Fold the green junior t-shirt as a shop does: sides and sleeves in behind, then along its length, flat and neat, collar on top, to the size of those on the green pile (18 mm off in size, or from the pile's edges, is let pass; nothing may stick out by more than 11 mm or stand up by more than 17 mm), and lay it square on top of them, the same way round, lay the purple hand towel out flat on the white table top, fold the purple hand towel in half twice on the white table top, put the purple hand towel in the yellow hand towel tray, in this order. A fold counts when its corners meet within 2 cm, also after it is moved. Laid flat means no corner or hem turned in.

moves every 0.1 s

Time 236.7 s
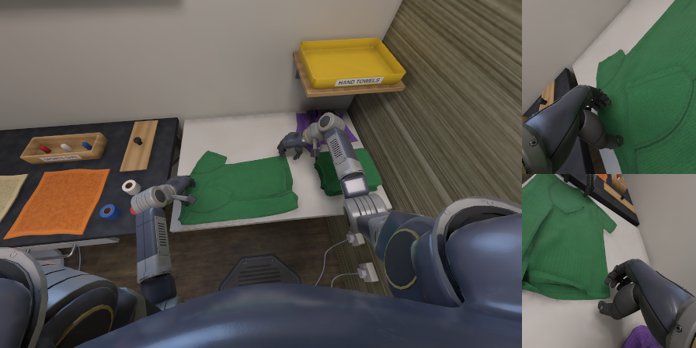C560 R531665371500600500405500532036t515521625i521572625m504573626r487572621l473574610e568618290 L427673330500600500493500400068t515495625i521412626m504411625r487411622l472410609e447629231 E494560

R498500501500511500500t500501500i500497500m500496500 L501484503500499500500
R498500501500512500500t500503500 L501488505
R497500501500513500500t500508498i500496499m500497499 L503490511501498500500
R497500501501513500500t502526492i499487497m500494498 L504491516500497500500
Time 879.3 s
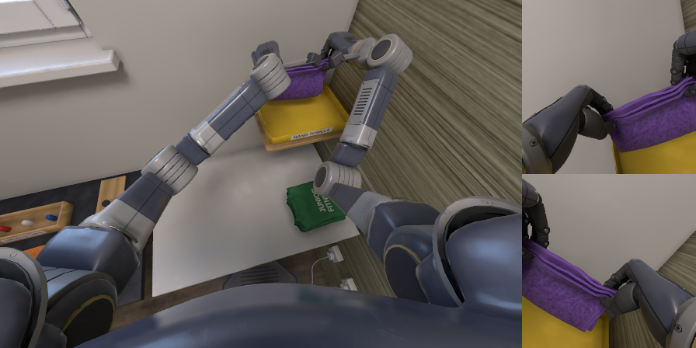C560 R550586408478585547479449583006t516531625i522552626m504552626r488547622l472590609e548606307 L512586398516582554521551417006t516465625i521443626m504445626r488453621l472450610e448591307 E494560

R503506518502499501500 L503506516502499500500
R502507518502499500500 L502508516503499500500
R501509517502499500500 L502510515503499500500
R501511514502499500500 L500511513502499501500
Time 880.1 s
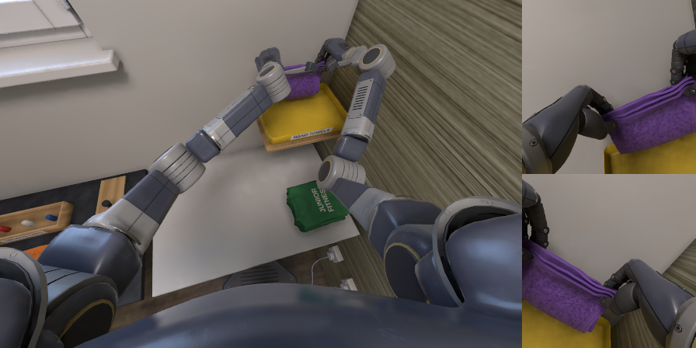C560 R552596420476584549478446581006t516531625i522552626m504552626r488547622l472590609e550603309 L513596409515580558522554419006t516465625i521443626m504445626r487453621l472450610e453590307 E494560

R497511500 L497510500
R498509500 L498509500
R499505499 L499505499
hold
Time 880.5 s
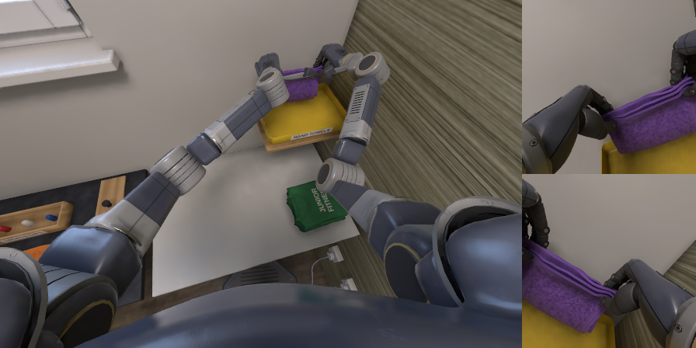C560 R551600420476583550478445581006t516531625i522552626m504552626r488547622l472590609e550605308 L513599410515580558522554419006t516465625i521443626m504445626r488453621l472450610e453591307 E494560

L499499498
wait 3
R498498498 L498498498
R497497498 L497498498e498496502
hold
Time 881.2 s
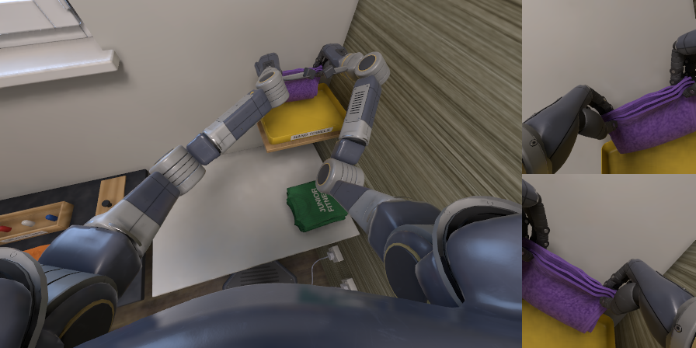C560 R551599420476583550478445581006t516531625i522552626m504552626r488547622l472590609e550605308 L512600410515580558522554419006t516465625i521443626m504445626r488453621l472450610e452591307 E494560

hold
hold
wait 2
R500501498 L499501497
R500503497 L499503497501500500500
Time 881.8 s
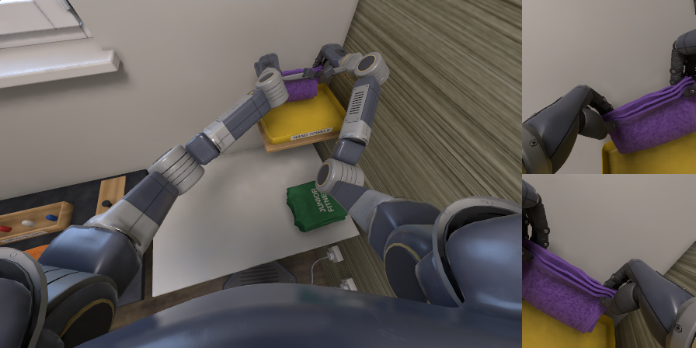C560 R551600420476583550478445581006t516531625i522552626m504552626r488547622l472590609e550605308 L512600410515580558522554419006t516465625i521443626m504445626r488453621l472450610e452591307 E494560

R500505496501500500500 L499505496
R500504495 L500505495501500500500
R500505494501500500500 L500505494
R500505493501500501500 L500504493502500500500
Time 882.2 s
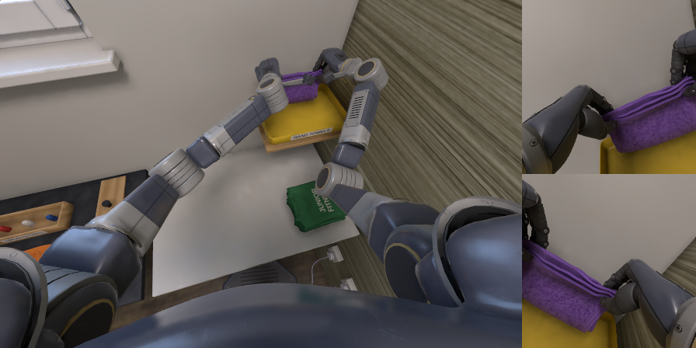C560 R551602419476583551478444580006t516531625i522552626m504552626r488547622l472590609e550607306 L513602408515580559522555420006t516465625i521443626m504445626r488453621l472450610e452593306 E494560

R500505492502500501500 L500504492
R501504491502500500500 L501505491502500501500
R501504490502500500500 L501504490
R502505488502500500500 L501505488502500500500
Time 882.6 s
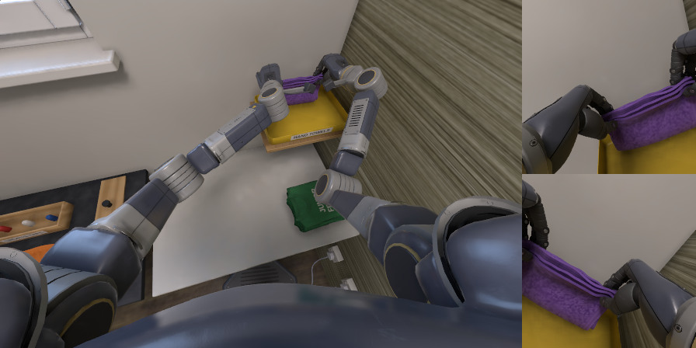C560 R552605416475581553479442579006t516531625i522552626m504552626r488547622l472590609e549610302 L513605405514578561521558421006t516465624i521443626m504445626r488453621l472450610e451596304 E494560

R502505488 L501505488502499500500
R502505488501500500500 L502505488
R502505488501500501500 L503505488501500500500
R502505488501499501500e497506493 L502505488
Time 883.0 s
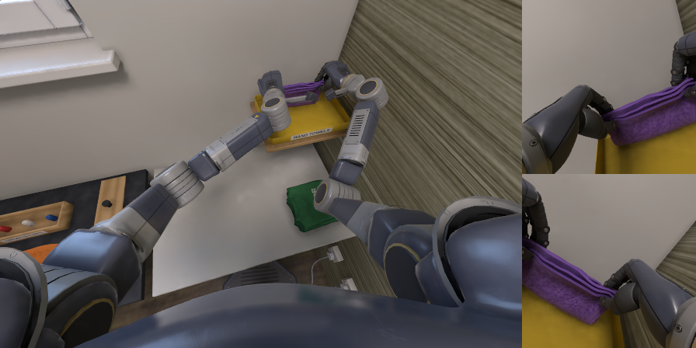C560 R553607411474580554479441578006t516531625i522552626m504552626r488547622l472590609e549614298 L515607401514577563521560423006t516465624i521443626m504445626r488453621l472450610e450599302 E494560

R502505488 L501506487501500501500
R501505488 L502506487
R501506487 L502507488500500500500
R502507487 L502506488499500499500
